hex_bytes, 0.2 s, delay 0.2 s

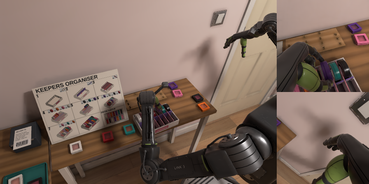R 540 543 910, 0 100 0, -54 0 84, 96, tips 15 -12 123, 21 106 124, 4 106 125, -13 107 122, -28 104 102. L 100 739 677, 50 86 11, 41 -13 -90, 30, tips 15 -15 124, 15 -77 125, 7 -45 63, -10 -43 56, -22 -42 51. Base. Camera 1621, 0 69 73, 100 1 0

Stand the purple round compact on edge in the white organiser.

8008008008008008000008008008008008008008008008008008008008008008007BF7E28848217F17FFD64800800800800800800800800800800800800800800800800800800
